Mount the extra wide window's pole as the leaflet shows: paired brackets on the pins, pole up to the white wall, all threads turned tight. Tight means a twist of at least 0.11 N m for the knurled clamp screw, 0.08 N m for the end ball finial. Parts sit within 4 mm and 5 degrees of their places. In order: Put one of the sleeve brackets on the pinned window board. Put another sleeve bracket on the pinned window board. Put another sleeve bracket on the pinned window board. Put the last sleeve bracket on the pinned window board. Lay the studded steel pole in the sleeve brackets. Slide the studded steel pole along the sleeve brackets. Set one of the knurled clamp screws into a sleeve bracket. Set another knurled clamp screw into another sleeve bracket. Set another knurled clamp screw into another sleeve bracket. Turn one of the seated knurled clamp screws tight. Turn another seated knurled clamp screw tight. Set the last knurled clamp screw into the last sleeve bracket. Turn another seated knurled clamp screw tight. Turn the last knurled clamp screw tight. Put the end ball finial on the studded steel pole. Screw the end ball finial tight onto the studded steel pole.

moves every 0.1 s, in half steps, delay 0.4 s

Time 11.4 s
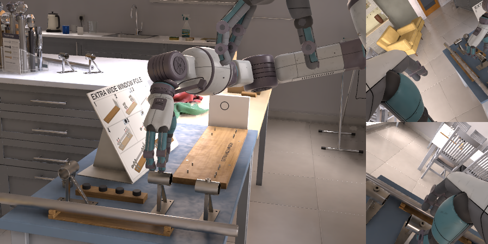C515 R488600531501600500475500403042t521527653i534589654m509590654e565558639 L537520447499600500597501477119t521514652i534370654m509370654e614560406

R500512500
R500522500
R498528500500498500500
R500536500
R500536500
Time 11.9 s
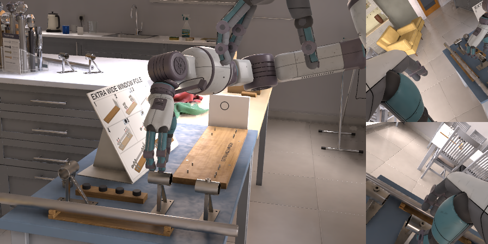C515 R489599531501600500475500403042t521527653i534589654m509590654e565557640 L537520447499600500597501477119t521514652i534370654m509370654e614561406

R500528500
R500516500500500502500t500501500i500499500m500499500
R500508500t500505500i500496500m500496500
hold
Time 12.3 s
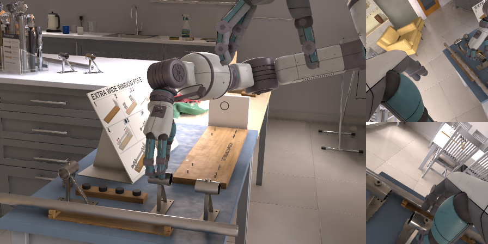C515 R488605531501600500476500403042t521527653i534589654m509590654e566560639 L537520447499600500597501477119t521514652i534370654m509370654e614561406

Rt500504500i500496500m500496500
Rt500503500i500496500m500496500
Rt500503500i500496500m500496500
Rt500503500i500501500m500496500
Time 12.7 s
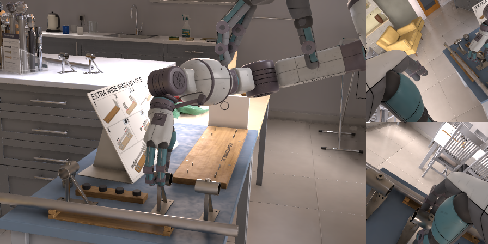C515 R488609531500600500476500403041t521528653i534589654m509589654e566562639 L537520447499600500597501477119t521514652i534370654m509370654e614561406

Rt500503499i500499499m500499499
R500500500t501511497i499495498m500496498
Rt501518495i499491498m500493497
Rt501518495i499491498m500492497
R500494498m500492497
R500490500i499491498m500491497
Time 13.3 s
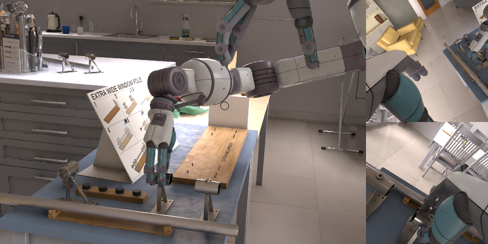C515 R488610531500600500476500403030t522533653i534584654m509584654e566562639 L537520447499600500597501477119t521514652i534370654m509370654e614561406

R500478500
R500470500t502518495
R500466500e494476501
R502468500
R500478500
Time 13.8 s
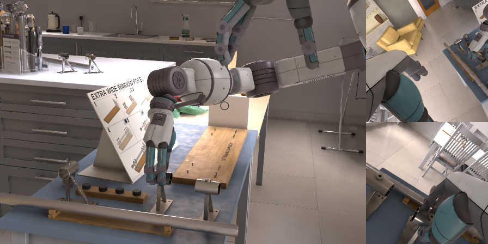C515 R488609531500600500476500403028t522534653i534583654m509583654e566562639 L537520447499600500597501477119t521514652i534370654m509370654e614561406

hold
hold
hold
R506494509500506500500
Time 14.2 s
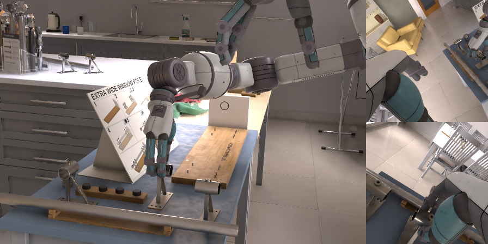C515 R488603531500600500476500403028t522534653i534583654m509583654e566558639 L537520447499600500597501477119t521514652i534370654m509370654e614560406

R510490520500512500500
R517482544500524500500
R523478563500536498500
R530476578500546498500e527486599
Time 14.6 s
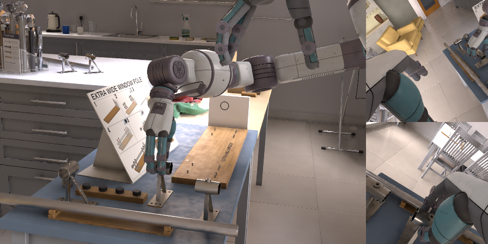C515 R488602531500600500476500403028t522534653i534583654m509583654e565558639 L537520447499600500597501477119t521514652i534370654m509370654e614561406

R535476585500552498500
R536478589500552500500
R536480589500552498500
R535482587502552498500
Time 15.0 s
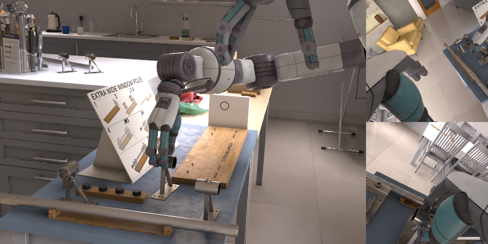C515 R491599538500600500460500408028t522534653i534583654m509583654e568558650 L537520446499600500597501477119t521514652i534370654m509370654e614561406

R535484587502552498500e538490568
R535488585502550498500e539492564
R533490583500550498500e538494558
R535492583500550498500e536498550
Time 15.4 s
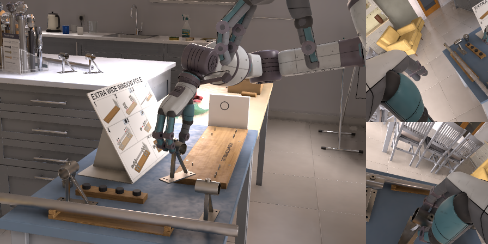C515 R498595557501600500430500429028t522534653i534583654m509583654e576556671 L537520447499600500597501477119t521514652i534370654m509370654e614561406

R535496585502552498500e538500548
R535500587502552498500e537502544
R535504587502552498500e537504542
R535514583502550498500e536508536
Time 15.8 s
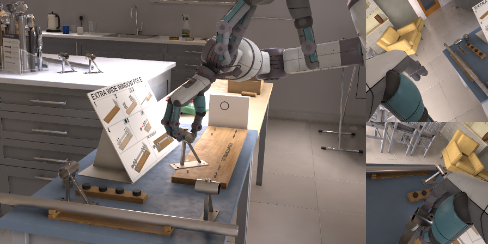C515 R505592574501600499409501459028t522534653i534583654m509583654e584555685 L537520447499600500597501477119t521514652i534370654m509370654e614561406

R531522575502546498500e534510530
R524532559502538498500e526516519
R516536540502526498500e516516509
R508528519502514498500
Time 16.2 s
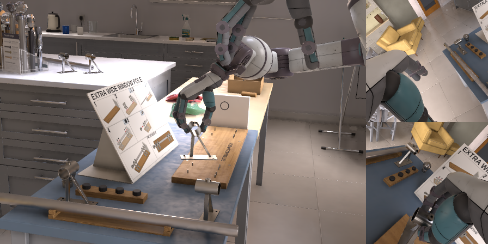C515 R513592592501600498400501495028t522534653i534583654m509583654e593556695 L537520447499600500597501477119t521514652i534370654m509370654e614561406

R501518506
R500508500
hold
hold
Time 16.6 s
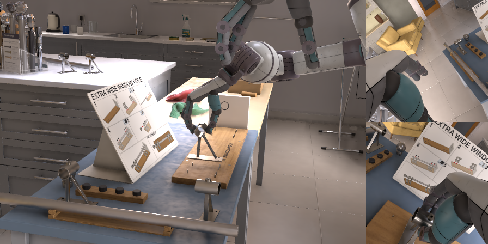C515 R518598605501600498402501522028t522534653i534583654m509583654e599559700 L537520447499600500597501477119t521514652i534370654m509370654e614561406

R500502500
R500504498
R500508498
R500510498
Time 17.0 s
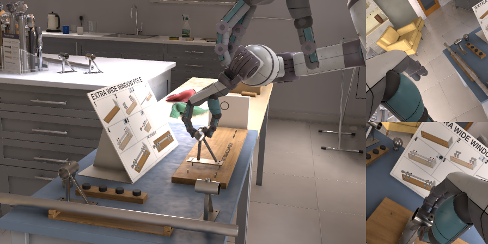C515 R518600606501600498403502524028t522534653i534583654m509583654e599560700 L537520447499600500597501477119t521514652i534370654m509370654e614561406

R502510500
R502506500
hold
R500500500
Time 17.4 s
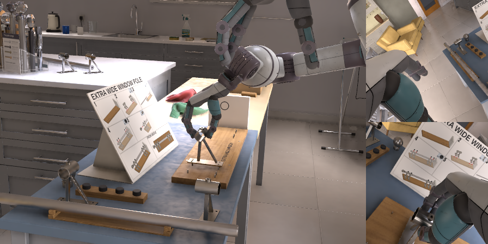C515 R518601605502600498403502524028t522534653i534583654m509583654e599561700 L537520447499600500597501477119t521514652i534370654m509370654e614561406

hold
hold
R500502500 L498504511500506500500t500497501i500504501m500503500e506496497
R500506500 L495512525500512500500t500494501i500507501m500507500e511492494
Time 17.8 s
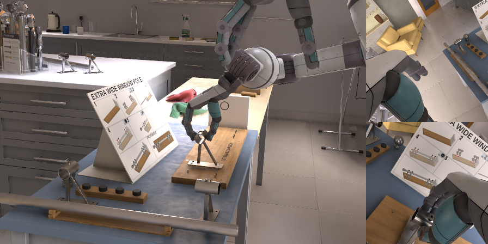C515 R518603605502600498403502524028t522534653i534583654m510583654e600562700 L537520447499600500597501477119t521514652i534370654m509370654e614561406

R500508500 L489524547500522500500t500490501i500510501m500510500e522484488
R500510500t502514497i499494499m499494499 L484536566500532500500t500489501i500510500m500511500e526480485
Rt501505499i500498499m500498499 L481550581500542500500t500489500i500510500m500511500e520486488
Rt500499500i500501500m500501500 L478560588502546500500t500489500i500510500m500511500e504496497
L477566588502548500500t500489500i500510500m500511500
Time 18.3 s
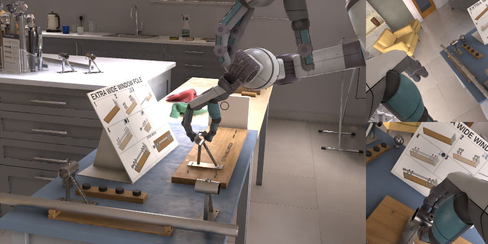C515 R518604605502600498403502524028t522534653i534583654m509583654e600562700 L536522450499600500596501471114t522509653i534376655m509375654e615560406

Rt500499500i500501500m500501500 L476568586502548500500t500489500i500511500m500511500
Rt500499500m500501500 L478572586502550500500t500489500i500511500m500511500
R500498502t500498500i500503500m500503500 L480574583502550502500t500490500i500511500m500511500
R500490502t500497500 L481576579502548502500t500491500i500511500m500511500
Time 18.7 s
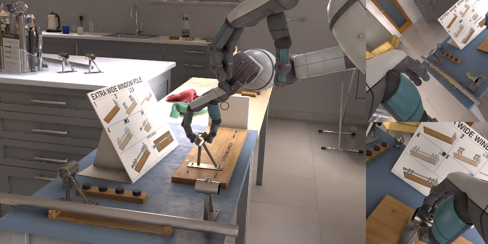C515 R518605605501600498403502524030t522533653i534584654m509584654e600562700 L532532467500600499583500445087t522495653i534389655m509388654e618556403

R500482500t500498500i500501500m500501500 L482574575502546502500t500491500i500510500m500510500
R500474500t500498500i500501500m500501500 L484566564504540499500t500492500i500505500m500505500
R501468504t500498500 L486558552504534499500t500498500i500504500m500504500e468502512
R501464506 L486552545502530502500t500497500e456552527
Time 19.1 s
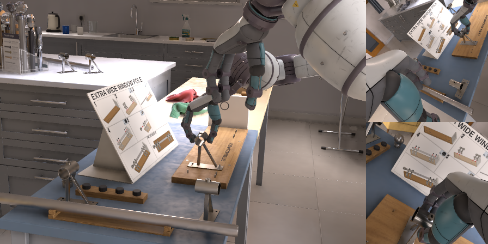C515 R518605605502600498403502524034t522531653i534586654m509586654e600562700 L527547484499600499559499419060t522483653i534402655m509402655e616552403

R502464510t500500501i500499501m500499501 L487556547502530502500t500497499i500503499m500503499
R505464526t500503500i499500500m499499500e512476520 L486572554500538500500t500499500i500500499m501500500
R511466547t501510498i499496499m499496499e529474535 L486588562500546500500t500499500i500499500
R515476564t500503500i500498500m500499500e546480546 L486598564500550500500
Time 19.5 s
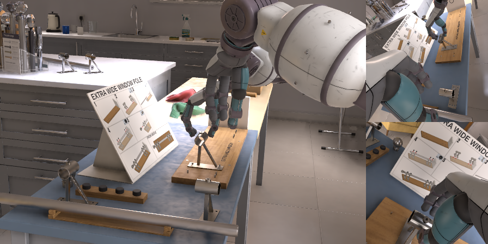C515 R518599606501600498403502524038t521529653i534587654m510587654e599560700 L524560496500600499535500406045t522476654i534410655m509410654e612544403

R517486568t500498501i500500501e552484547 L487598558500548500500
R515492554t499495501i500501501 L491596547500546500500
R509494533i500501500 L493588536498542500500m499500500
R505500513 L494568522498530500500
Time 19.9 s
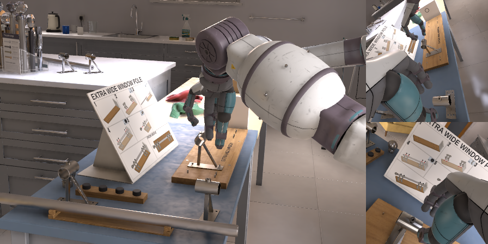C515 R520592612501600499403502524031t522534652i533585654m509585654e602556704 L521575507499600500507500400043t522474653i534411654m509411654e600561413

L496542511500518500500
R500500500 L499518504500508500500
hold
hold
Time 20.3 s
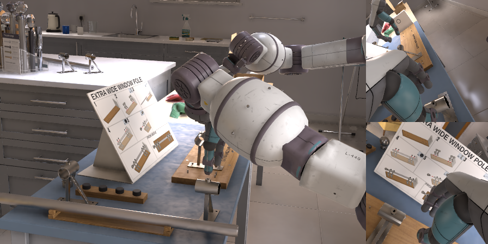C515 R522591622501600498403502524035t521530653i533586655m509586654e610554711 L519595516499600500476500403043t522473653i534410655m509411654e591576425

hold
L500506500
L500512498
L500522498500502500500
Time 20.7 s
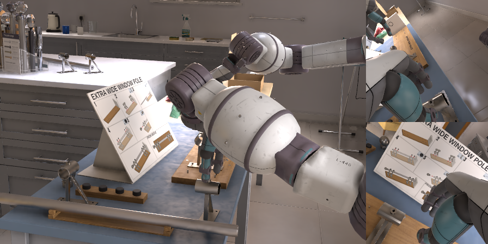C515 R522591622502600498403502524036t521530653i534586655m509586654e611554712 L518598517499600500471500404043t522473653i534410655m509411654e589579428

L498528500
L498534502
L498532500
L500526498
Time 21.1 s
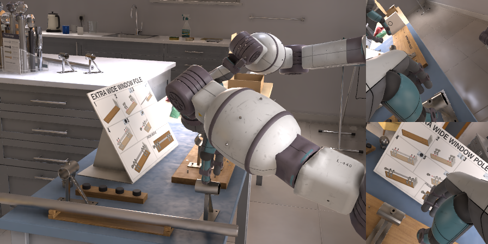C515 R522591622502600498403502524036t521530653i534586655m509586654e611554712 L518600517499600500471500404043t522473653i534410655m509411654e589579428

L500518498t500498500i500502500m500502500
Lt500495500i500505500m500505500
Li500505500
Lt500495500i500505500m500505500
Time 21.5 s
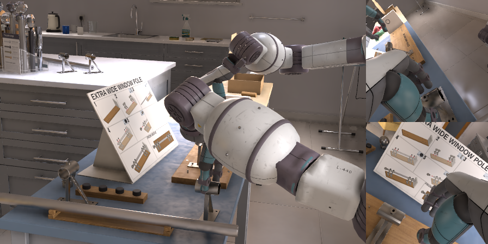C515 R522591622502600498403502524036t521530653i534586655m509586654e611554712 L518606517499600500470500405043t522473653i534410655m509411654e591581428

Lt500496500i500505500m500505500
Lt500501500i500505500m500505500
Lt500499500i500501500m500501500
Lt500491498i499503499m500503499
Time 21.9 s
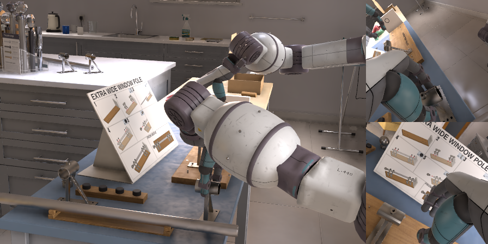C515 R522591622502600498403502524036t521530653i534586655m509586654e611554712 L518608517499600500470500405034t522469653i534415655m509415654e591582428

Lt501482496i499505498m500505497
Lt502478494i499508497m500508496
Lt502480495i499509498
L500496502i499510498m500510497
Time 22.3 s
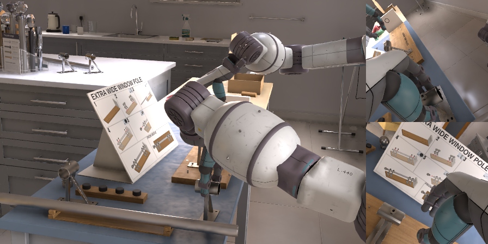C515 R522591622502600498403502524036t521530653i534586655m509586654e611554712 L518608517499600500470500405031t522470654i534418655m509418655e591582428

L500490502
L500478500
L500470498i499510497
L500466500
L500468500
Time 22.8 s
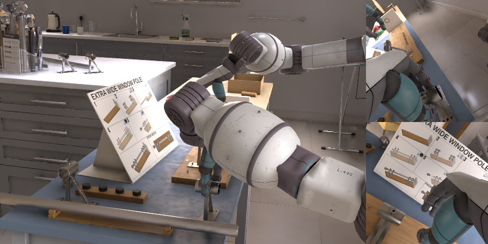C515 R522591622502600498403502524036t521530653i534586655m509586654e611554712 L518608517499600500470500405028t522466653i534418655m509418654e591582428

L500480500
hold
L500498500
hold
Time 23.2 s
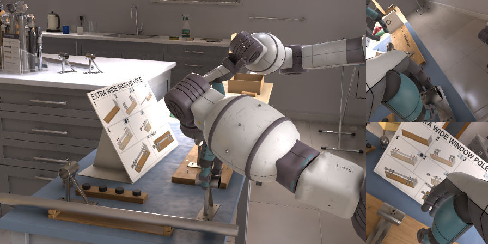C515 R522591622502600498403502524036t521530653i534586655m509586654e611554712 L518603517499600500470500405028t522466653i534418654m510418654e590580428

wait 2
L502494508500506500500
L500490520500512500500
L498484541500524500500
L497480558500536500500
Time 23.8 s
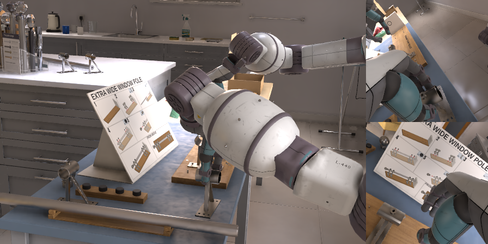C515 R522591622502600498403502524036t521530653i534586655m509586654e611554712 L518601517499600500470500405028t522466653i534418654m510418654e589580428

L495476570500542500500e428502569
L495476576500544500500e425478564
L495478580500548500500e421460562
L498478582500550500500e421450564
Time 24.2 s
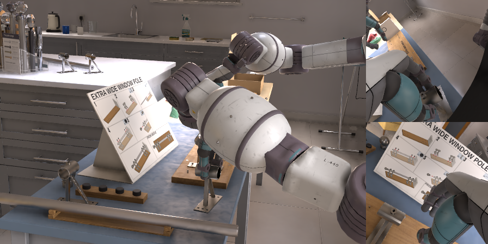C515 R522591622502600498403502524036t521530653i534586655m509586654e611554712 L518599522499600500459500409028t522466653i534418654m510418654e585581432

L498482584500548500500e424448568
L496482582500548500500e428444571
L495486587500550500500e429436575
L495488589500552500500e430428581
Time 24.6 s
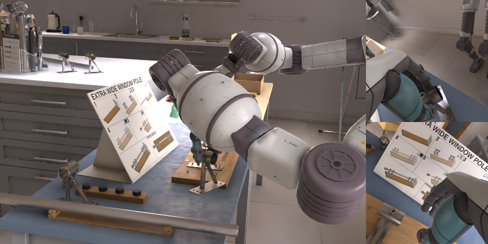C515 R522591622502600498403502524036t521530653i534586655m509586654e611553712 L517594538499600500431499428028t522466653i534418654m510418654e570577446

L497490588500550500500e435428586
L497492586500550500500e444430590
L497500586500550500500e449428596
L497506588502550500500e455422601
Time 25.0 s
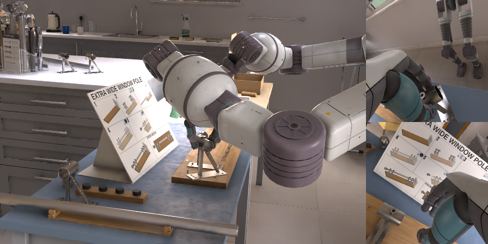C515 R522591622502600498403502524036t521530653i534586655m509586654e611554712 L516591555499600500410499456028t522466653i534418654m510418654e554566460

L497516580500548500500e464430597
L497520566500542500500e474440587
L497528547500532500500e484456564
L498530531500522502500t503480495e490468545
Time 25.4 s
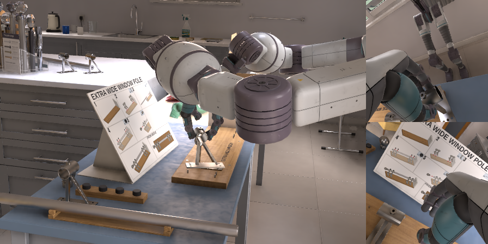C515 R522591622502600498403502524036t521530653i534586655m509586654e611554712 L514591573500600500400500491028t522466653i534418654m510418654e542551479

L499524515e494476524
L501512504e497480507
Le499488496
L502500500502500500500
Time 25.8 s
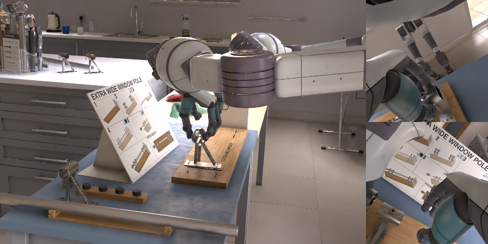C515 R522591623502600498403502524036t521530653i534586655m509586654e611553712 L514596586500600500402500519028t522466653i534418654m510418654e536539497

L500498500
hold
hold
L500500500
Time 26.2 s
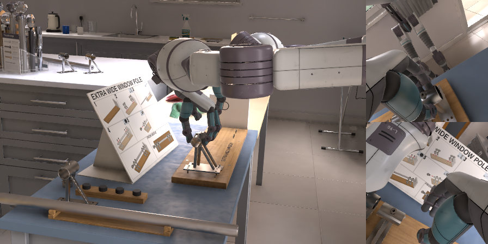C515 R522591622502600498403502524036t521530653i534586655m509586654e611554712 L514599587499600500402499521028t523466653i534418654m510418654e535535500

L500504500500502500500
L500510500
L500512502500502500500
L500510502
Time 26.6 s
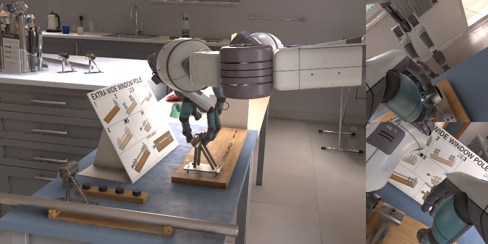C515 R522591622502600498403502524036t521530653i534586655m509586654e611554712 L514599587500600501402499522028t523466653i534418654m510418654e535535500

L500510500
hold
hold
hold
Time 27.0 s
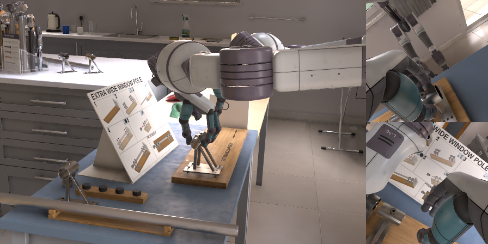C515 R522591622502600498403502524036t521530653i534586655m509586654e611554712 L514601588499600501403499523028t523466653i534418654m510419654e535536500

L502500500
L502494500
L500494500
hold
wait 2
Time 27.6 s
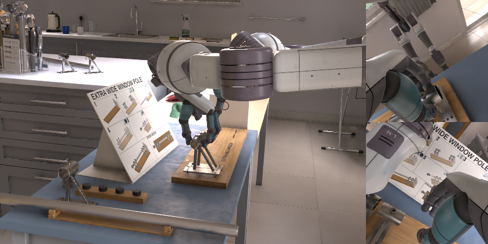C515 R522591622502600498403502524036t521530653i534586655m509586654e611554712 L513601588499600501403499523028t523467653i534419654m510419654e535537500

L502500500500502502500
L502504500
L502506500502502500500
L500508500
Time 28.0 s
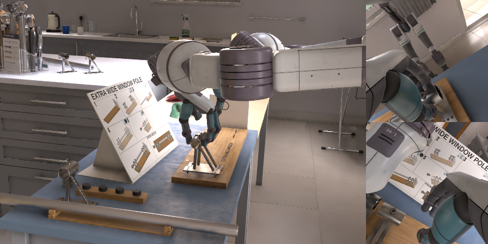C515 R522591622502600498403502524036t521530653i534586655m509586654e611554712 L513600588500600501403499523028t523467653i534418654m510419654e535536500

hold
hold
L502506500t501480494i499508498m499508497
hold
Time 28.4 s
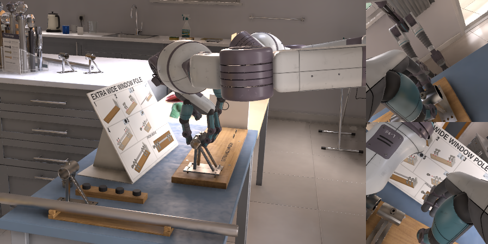C515 R522591622502600498403502524036t521530653i534586655m509586654e611554712 L514601588499600502403499524028t523467653i534419654m510419654e535537500

hold
L502498500
L502492500e500488498
L500492500
L500492500
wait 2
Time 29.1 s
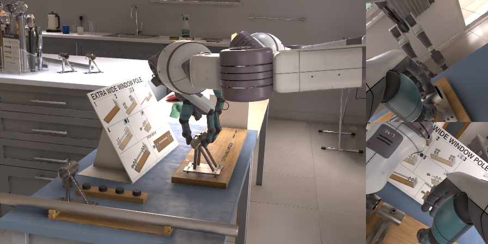C515 R522591622502600498403502524036t521530653i534586655m509586654e611554712 L514601587499600502403499524028t523467653i534418654m509419654e535537500

L498500500
L498500500500502498500
L498504502
L501508504
L498508502
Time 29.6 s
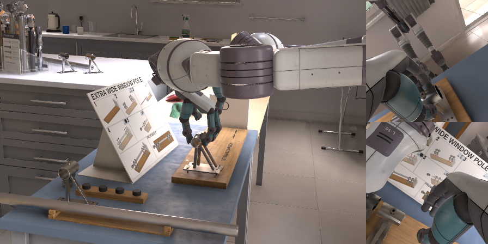C515 R522591622502600498403502524036t521530653i534586655m509586654e611554712 L514600588499600502403499524028t523466653i534418654m509419654e535535500

Lt500480495m499509497
L496504499
L495504497
L497502496
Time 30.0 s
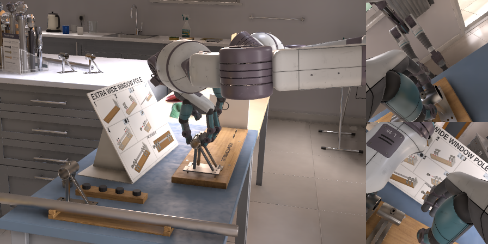C515 R522591622502600498403502524036t521530653i534586655m509586654e611554712 L514601588500600502403500525028t523466653i534418654m509419654e535536501

L499504496
L501504496
hold
L504504497
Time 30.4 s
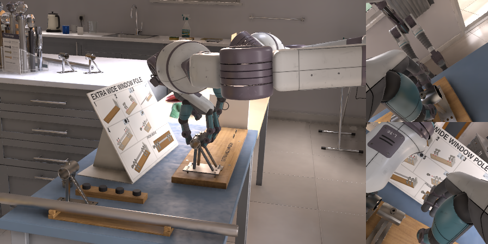C515 R522591622502600498403502524036t521530653i534586655m509586654e611554712 L513601588500600502403500525028t522466653i534418654m508418654e535536501

L504502499
L504502501
L503502504
L501502504
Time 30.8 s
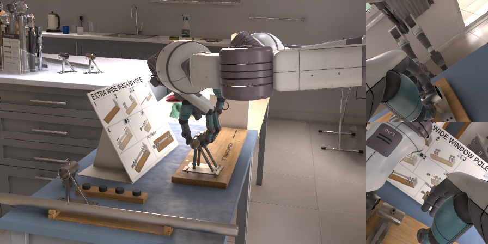C515 R522591622502600498403502524036t521530653i534586655m509586654e611554712 L513601587500600502403500525028t522466653i534418654m508418654e535536500

L499502504
hold
L496502503
L496502499
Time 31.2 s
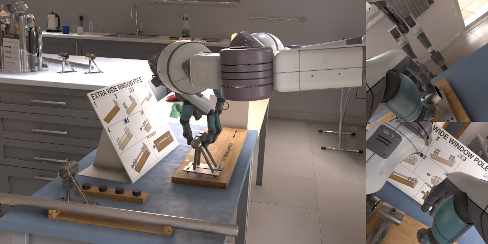C515 R522591622502600498403502524036t521530653i534586655m509586654e611554712 L514601587500600502403499525028t522466653i534418654m508418655e535536500

L497504496
hold
L498506498
hold
